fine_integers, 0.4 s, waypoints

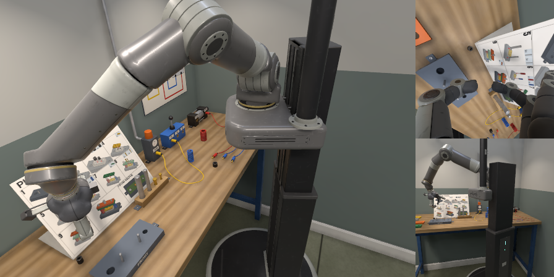R 577 333 170, 25 -33 -91, 57 -71 41, 27, tips 0 -26 158, 30 123 159, 0 24 160, -30 125 157. Base. Camera 142 784 693, 11 -86 -50, -99 -9 -6
57732,33291,16998,25820,8981,1832,2654,0,-2589,15799,3034,12299,15858,0,2396,15989,-3034,12499,15677,0,0,0

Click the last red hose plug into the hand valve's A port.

65932,41499,14913,22677,14395,3786,2617,0,-2643,15827,3034,12478,15687,0,2369,15976,-3034,12428,15653,-4,0,1
